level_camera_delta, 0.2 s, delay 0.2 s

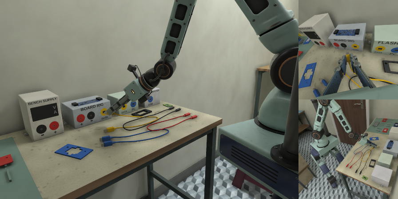R -154 267 784, -73 61 32, 40 0 92, 15. Camera 340, -1 28 96, 100 4 0

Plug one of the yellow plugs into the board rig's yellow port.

R499504507501516499493
